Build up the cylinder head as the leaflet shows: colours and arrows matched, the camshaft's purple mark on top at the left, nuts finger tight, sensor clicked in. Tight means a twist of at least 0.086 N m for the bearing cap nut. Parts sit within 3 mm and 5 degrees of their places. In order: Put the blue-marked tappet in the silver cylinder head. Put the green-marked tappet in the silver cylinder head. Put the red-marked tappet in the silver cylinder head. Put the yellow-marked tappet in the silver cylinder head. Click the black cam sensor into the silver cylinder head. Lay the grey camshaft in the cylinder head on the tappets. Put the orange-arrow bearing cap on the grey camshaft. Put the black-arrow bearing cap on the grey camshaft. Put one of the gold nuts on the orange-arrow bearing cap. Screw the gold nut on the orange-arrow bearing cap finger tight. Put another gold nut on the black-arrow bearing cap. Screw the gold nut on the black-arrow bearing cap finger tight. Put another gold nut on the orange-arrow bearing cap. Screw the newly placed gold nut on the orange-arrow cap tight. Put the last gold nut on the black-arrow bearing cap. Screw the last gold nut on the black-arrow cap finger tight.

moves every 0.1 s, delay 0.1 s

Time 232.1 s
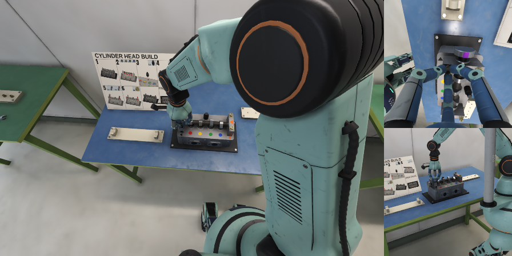C561 R491643335500600500567500574008t500488646i511506647m490506647e530523283

R499500500500557500500
R500500500501558500500
R500500500501553499500
R500500500500532500500
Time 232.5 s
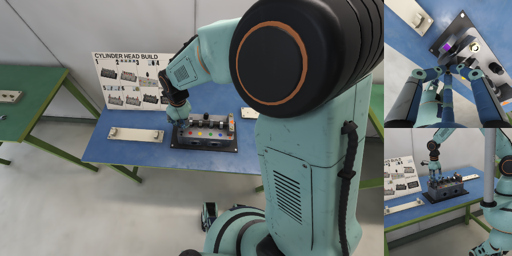C561 R491643335500600500600500508008t500488646i511506647m490506647e530523283

R500500500500512500500
hold
hold
R500500500500497500500t500506497i492495496m508494496
